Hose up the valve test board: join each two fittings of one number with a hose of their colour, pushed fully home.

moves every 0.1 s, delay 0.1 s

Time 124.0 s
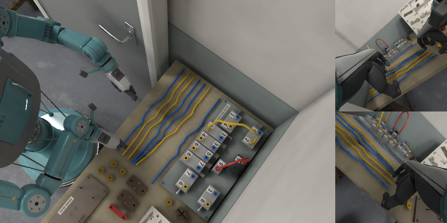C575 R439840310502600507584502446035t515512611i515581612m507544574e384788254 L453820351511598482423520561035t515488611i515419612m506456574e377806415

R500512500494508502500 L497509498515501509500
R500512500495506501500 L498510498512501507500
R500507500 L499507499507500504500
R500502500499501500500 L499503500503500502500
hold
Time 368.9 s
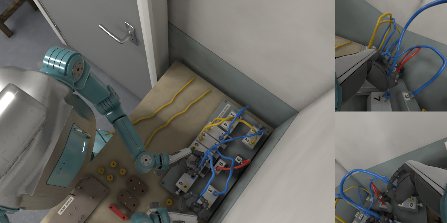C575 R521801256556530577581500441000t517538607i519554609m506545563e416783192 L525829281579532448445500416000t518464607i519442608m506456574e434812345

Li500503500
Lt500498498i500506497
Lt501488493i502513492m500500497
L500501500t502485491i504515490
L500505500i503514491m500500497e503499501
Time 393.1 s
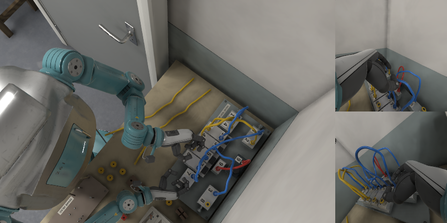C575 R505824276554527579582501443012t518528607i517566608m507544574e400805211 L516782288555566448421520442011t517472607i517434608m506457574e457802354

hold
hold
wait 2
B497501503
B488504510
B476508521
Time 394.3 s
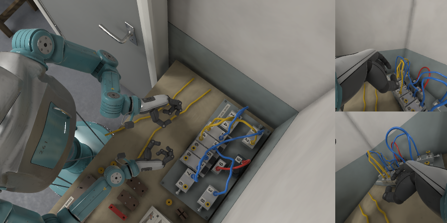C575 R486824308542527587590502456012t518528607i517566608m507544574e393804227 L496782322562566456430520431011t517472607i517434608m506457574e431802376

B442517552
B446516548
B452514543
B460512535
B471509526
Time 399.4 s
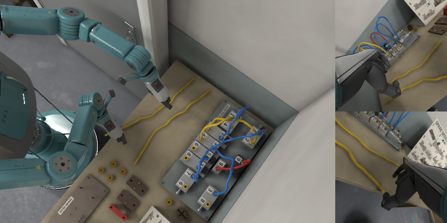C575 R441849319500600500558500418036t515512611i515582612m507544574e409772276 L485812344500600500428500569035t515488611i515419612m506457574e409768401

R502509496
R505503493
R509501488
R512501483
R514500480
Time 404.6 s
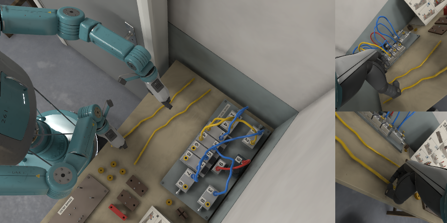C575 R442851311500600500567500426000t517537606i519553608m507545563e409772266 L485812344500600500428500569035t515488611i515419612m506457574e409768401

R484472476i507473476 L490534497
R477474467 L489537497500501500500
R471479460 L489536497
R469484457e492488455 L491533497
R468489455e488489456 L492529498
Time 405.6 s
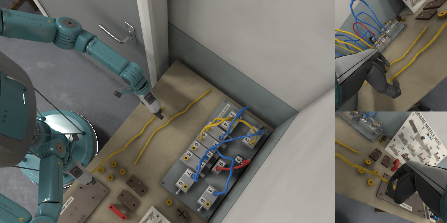C575 R415834274500600500567500426000t517538607i519553608m507545562e401760227 L477842342500600500429500570035t515488611i515419612m506457574e402782399

R490500486
L499502500
L500500500
hold
hold
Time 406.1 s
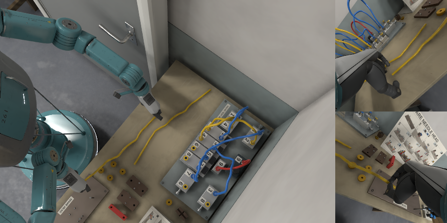C575 R412834269500600500567500426000t517538607i519553609m507545562e397759221 L476844342500600500429500570035t515488611i515419612m506457574e401783398

hold
L501500500
L501499499
L501499499
R499500500
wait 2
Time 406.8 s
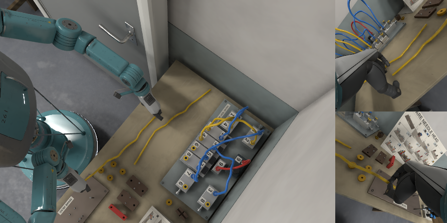C575 R412834269500600500567500426000t517538607i519553609m507545562e397759221 L476844341500600500429500570035t515488611i515419612m506457574e401783398

hold
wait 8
L494511493500498500500
L488521486500496500500t500498497i500502497
L490521488t500496500i500503500
L497514496t501498497i501501497
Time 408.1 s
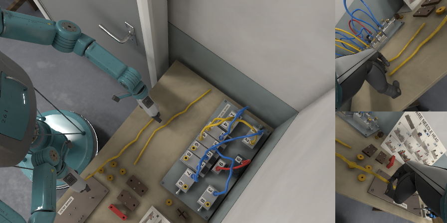C575 R411834269500600500567500426000t517538607i519553609m507545562e397759221 L474849339500600500427500568034t515487610i515420611m506457574e400785396

L500509501t500499500i500501499
L500506500t500496499i501504498m500500498
L501504499t500497498i500503498m500499500
L502502498t501497498i501503499
L503502497t501498498i501503499m500500501
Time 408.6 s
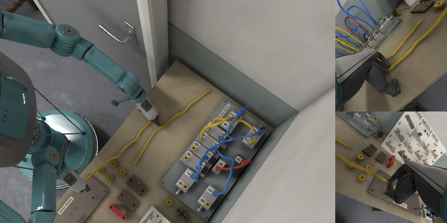C575 R411834269500600500567500426000t517538607i519553609m507545562e397759221 L473853338500600500426500568027t515482608i516424608m506457573e399786394

L503502497t501496499i501505500
L504501497i500505500
L505501497t501494500i500505500
L504501496t501492500i500505500
L503502496t501492500i501505500
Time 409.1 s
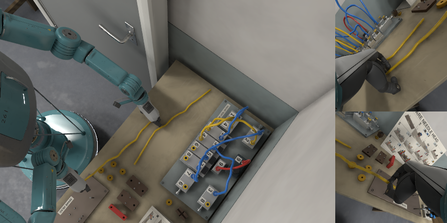C575 R411834269500600500567500426000t517538607i519553609m507545562e397759221 L475854336500600500426500567019t517478606i517430608m506456574e400785390

L503502497t501493500i501505500
L503502498t500497500i500505500
Lt500501500
Rt505529476i507472474 Lt500501500
Lt500499500
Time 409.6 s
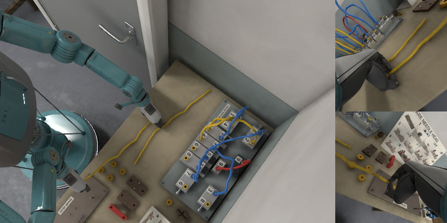C575 R411834269500600500567500426000t517538607i519553609m507545562e397759221 L476855334500600500426500567007t518469606i518438607m506457574e401784386

Lt500498499i501504499m500500499
Lt500493497i501508497m500500497
L500502500t501490495i502511495
L500502500t501491496m500500497
Lt501494498i501506498m500500497
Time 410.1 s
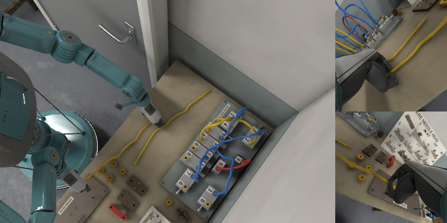C575 R411834269500600500567500426000t517538607i519554609m507545562e397759221 L476855335500600500426500567000t518464604i519445605m507457571e401784386

Lt501495499i501505499m500500497
Lt501494498i501507498m500500497
Lt501492497i502508497m500500497
Lm500500497
Lt501491496i501509496m500500497
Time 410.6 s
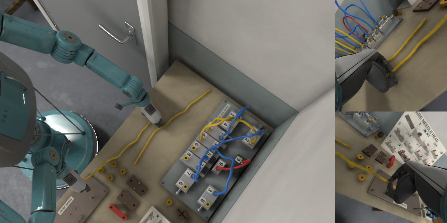C575 R411834269500600500567500426000t517538607i519554609m507545562e397759221 L476855334500600500426500567000t518463605i519445606m507456567e401784386

Lm500500497
Lm500499498
hold
Lm500499499
Lt501490495i502509495
hold
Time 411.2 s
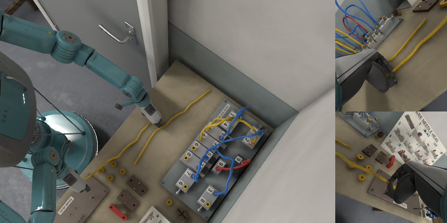C575 R411834269500600500567500426000t517538607i519554609m507545562e397759221 L476855334500600500426500568000t518463605i519446607m507455563e401784386

hold
hold
hold
hold
hold
L499500500t501488493i500512493m500500501
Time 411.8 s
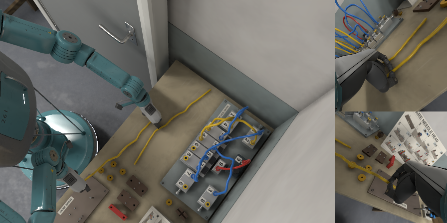C575 R411834269500600500567500426000t517538607i519554609m507545562e397759221 L477855334500600500426500567000t518463605i521445607m507455563e401784386

L499497500t502479486i502519486
L500492500t504473480i504525479
R501499500501500500500 L500486501t504473479
R503495500504500501500 L499482502497499498500t505472479m500500499e499500520
R506491500508501501500 L497481502493499496500t505472478i507526477
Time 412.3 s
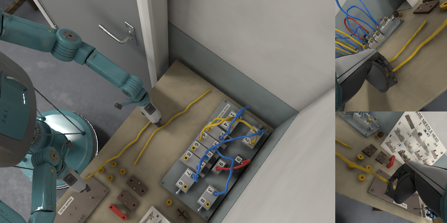C575 R412834269500600500567500426000t517538607i519554609m507545562e397759221 L476852335500600500426500567000t518462606i519446608m507455564e401784389

R506491500513501502500 L495486503488498493500
R506493499517501503500 L495491504485498490500t505471477i507527476
R506495498519501503500 L495494504484497489500
R507495499520501503500 L495495504484497489500
R508495499520500503500 L495496504484497489500
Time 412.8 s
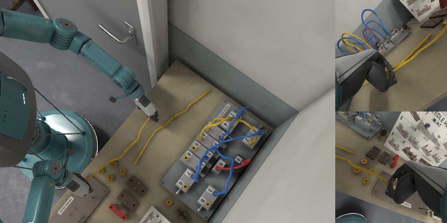C575 R414830269496597525565521427000t517538607i519554609m507545562e387753209 L475845335514597480425524562000t517461607i519445609m507455563e394790403

R508495499520500503500 L495496504484496488500
R508495500520500502500 L495496503484496488500
R509496501519499501500 L494496503484496488500
R509496501519499501500e482492491 L495496504485494488500
R510496501519499501500 L494497505485493489500
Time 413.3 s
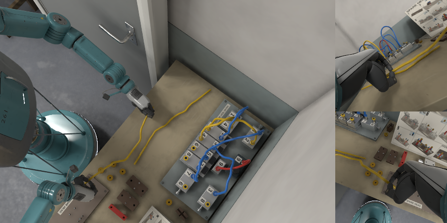C575 R418827270492582557564548440000t517538607i519554609m507545562e372748200 L473842336536582455431555546000t517461607i519445609m507455563e386794412

R511495501519499500500 L492496503485494488500
R511496502518498500500 L493496503485494488500
R512496503518498500500 L493497503485493488500
R513496503518498499500 L493497503485492488500
R514495503517498498500 L492497503486491489500
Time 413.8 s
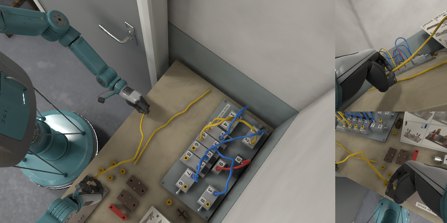C575 R424824272489558581565566461000t517538607i519554609m507545562e367746198 L470839338557558442440578519000t517461607i519445609m507455563e384795413

R515495504517498497500 L491496503486491489500
R517495505516498497500 L491496503486490489500
R518495505515498496500 L491496502487489490500
R519494506515498494500 L491496502487488491500
R520494507514498493500 L490495502487488492500
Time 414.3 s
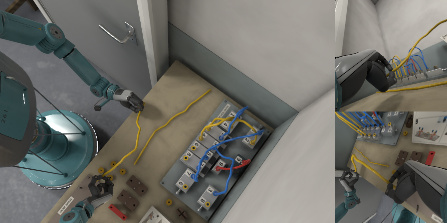C575 R433821275488533594569570484000t517538607i519554609m507545562e369751199 L466836340576530442456589489000t517461607i519445609m507455563e378803403

R522494508512499492500 L489495503486487494500
R524493509511501491500 L489494503486486495500
R526493510508503490500 L488493503486486498500e490507483
R528494511506505488500 L487492503486487501500
R529494512502508487500 L487491504486488504500
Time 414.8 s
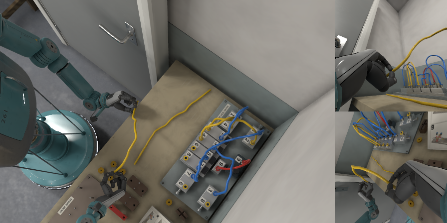C575 R445817279492514599579561498000t517538607i519554609m507545562e372763203 L461832342590509457472586458000t517461607i519445609m507455563e372807391

R529495512499511487500 L487490504485489506500
R528495512497513487500 L488490503486492509500
R526497512495515488500 L489491503487495510500
R524498512494516490500 L490491504487497510500
R522499511493517491500 L491491504488499511500
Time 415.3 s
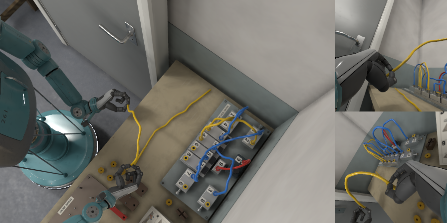C575 R461814285514516598589541480000t517538607i519554609m507545562e375771209 L455828344595512471471568433000t517461607i519445609m507455563e361811392

R519501510493517492500 L492491503489501511500
R518502510493517493500 L493492503489503510500
R517503509493518494500 L494493502489504510500e489501513
R516503509492518495500 L495493502489504510500
R516504509493518495500 L495493502490505509500
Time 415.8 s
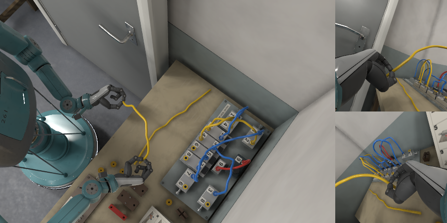C575 R473815290546524586583524449000t517538607i519554609m507545562e383773215 L450824346590524465457545422000t517461607i519445609m507455563e352813398

R515505510493519495500 L495493503490506509500
R515506510493519496500 L495493502490506509500
R515506510493519497500 L496493502490506508500
R515507509494519497500 L496493502490507508500
R514508509494519498500 L496493502490508508500
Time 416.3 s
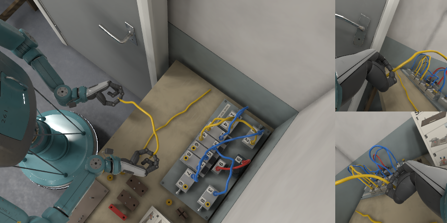C575 R482818294573529562563510423000t517538607i519554609m507545562e391781230 L448820346581531451443522420000t517461607i519445609m507455563e348812404

R514508510494519498500 L497493502490509507500
R513509510494518498500e504518549 L497494501490508506500
R508506506497512499500e499514534 L499495501494505504500
R502503502499505500500
L500500499
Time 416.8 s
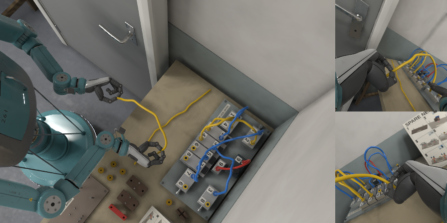C575 R489822298588531535537500407000t517538607i519554609m507545562e395789252 L446817347570531435432502427000t517461607i519445609m507455563e347810413

hold
hold
hold
hold
hold
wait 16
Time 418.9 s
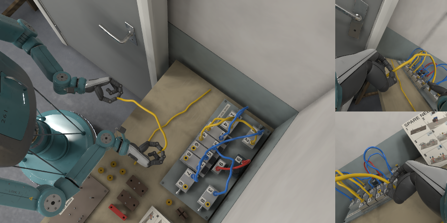C575 R489822298589531534536500407000t517538607i519554609m507545562e395789252 L446817346570531435432502427000t517461607i519445609m507455563e348810413

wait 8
B502499499
B509496495
B521492488
B534487481
B544482475
B551478471
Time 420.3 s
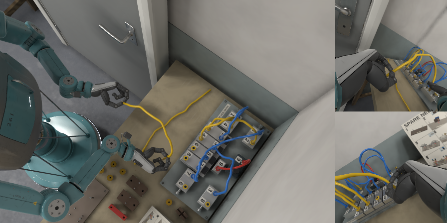C575 R496822289590531531533500406000t517538607i519554609m507545562e401790247 L454817339568531433429502429000t517461607i519445609m507455563e359810409

B555477469
B555477469
B552478471
B546480474
B537484479
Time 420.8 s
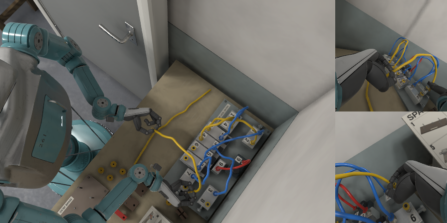C575 R520822257593531521522500402000t517538607i519554609m507545562e420789226 L484817312559531426422502438000t517461607i519445609m507455563e397810392

B525490485
B512495492
hold
hold
hold
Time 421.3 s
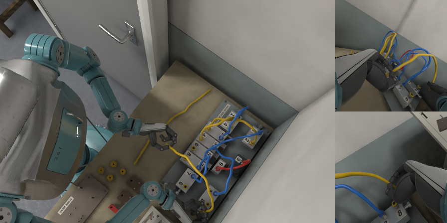C575 R528822243594531516517500401000t517538607i519554609m507545562e427789216 L495817299556531423419502442000t517461607i519445609m507455563e412810383

hold
hold
hold
hold
hold
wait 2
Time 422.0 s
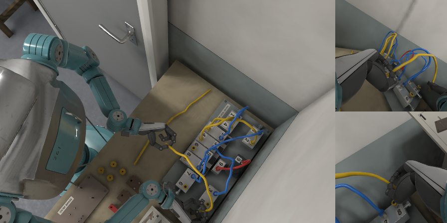C575 R528822243594531516517500401000t517538607i519554609m507545562e426789217 L495817299556531423419502442000t517461607i519445609m507455563e412810383

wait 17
R504501504 L509503494
R509502508500499500500e503503512 L519507488500501500500
R513501511e503504517 L528509482499502500500
R514501511500498499500 L533509480499503500500
R513501510 L532510481499503501500
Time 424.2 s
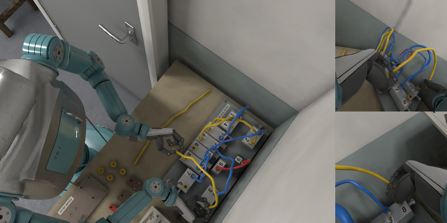C575 R532823246594531517518500402000t517538607i519554609m507545562e428790221 L504820293554530422418501443000t517461607i519445609m507455563e417810378

R511504507500498499500 L527512484499503501500
R507509505 L518514489
R504512502 L509514494500501500500
R501509501 L503510498
hold
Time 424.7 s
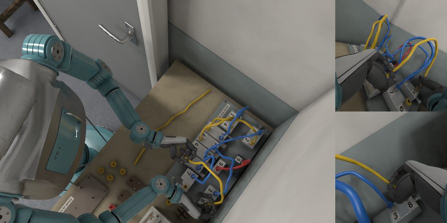C575 R536826249594529520521500402000t517538607i519554609m507545562e430790228 L514827287551530419416500447000t517461607i519445609m507455563e425809370

hold
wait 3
L499500501
hold
hold
hold
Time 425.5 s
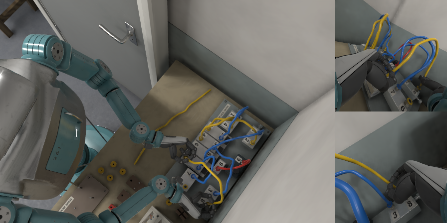C575 R536827249594529520521500402000t517538607i519554609m507545562e430790229 L514827287551530419416500446000t517461607i519445609m507455563e425809370

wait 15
R500503499 L500503501
R499506498 L500506502
R499507498 L500507501
R500506499 L500506500
R501505500 L501504499
R501504501 L501504499
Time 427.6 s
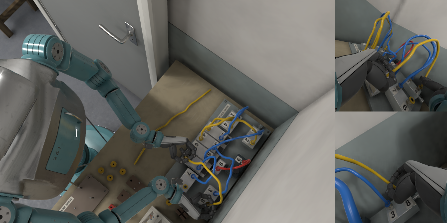C575 R536829249594529520521500402000t517538607i519554609m507545562e430791229 L514829288551530419416500447000t517461607i519445609m507455563e424809369

R501503500 L501503499
R502503500 L501504499
hold
hold
hold
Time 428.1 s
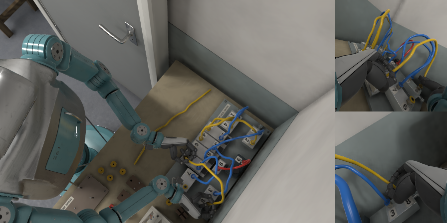C575 R536830249594529520521500402000t517538607i519554609m507545562e430791231 L514830287551529419415500447000t517461607i519445609m507455563e424809368

R498502499t505526479i507474477 L499502502499500500500t505474479i507526478
R496502498500500499500t504523483i506476481 L497501505t504477483i506523482
R493501498501500497500t504520486i505479485 L495501507498500499500t503480487i505520486
R489501498501500496500t503517489i504482488 L494501509497500498500t503483489i504518488
R487501498501500496500t503516490i504483488 L493501510496500498500t502485490i503516489
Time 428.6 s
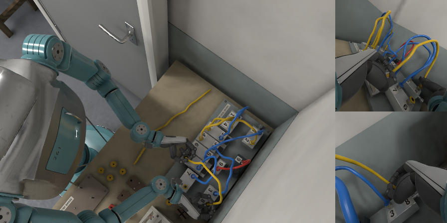C575 R535830249594527520521500402000t517537607i519553609m507545562e430792230 L513830288551528419415500447000t517462607i519445609m507455563e423810369

R487502498501500496500t502515491i503484489 L492502510496500498500t502485491i503515490
R491502498t502515491i503485489 L495502508t502486492i503514491
Rt502514492i503486490 L497502504
Lt501486492
Rt501514492 Lt502487492i503513492
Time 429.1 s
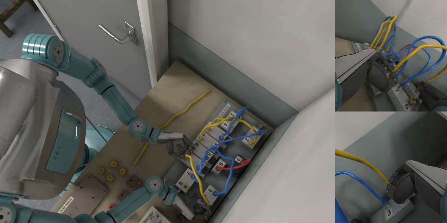C575 R531829248596522520521500402000t518536608i519553610m507545562e427794227 L511829291552522417415500447000t518463608i519446609m507455563e419810372

Ri503487491
hold
Ri503486490 Li503513491
R498504500t503522485i505479483m500500501 L499504501t503478485i505521484m500500501
R498506500t505530475i508473473 L499506501t505470476i507527475
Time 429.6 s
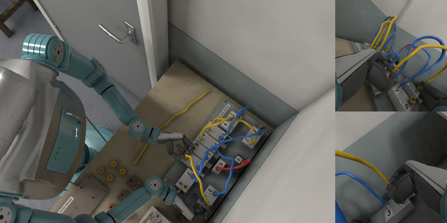C575 R531829248596521520521500402000t518536608i519553610m507545562e427794227 L511829291552522417415500447000t518463607i519446609m507455563e419811372

R498508499t505531474i507472472 L499508501t505470475i507528474
R497510499 L500510502i507528473
hold
L499506502m500500499
hold
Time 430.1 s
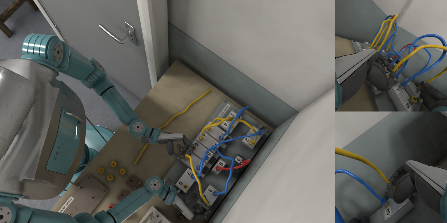C575 R531831248596521520521500402000t518538607i519553610m507545563e427794228 L511831291552521417415500447000t518462607i519445609m507455563e419811371

hold
hold
R499503499 L500503501
R500501500t504530475m500500499 L500502500
R500501500t503523483i505478480m500499502 L500501500t503477482i505522481m500500503
Rt501508494i502494492m500499507 Lt501492494i502507493m500501506
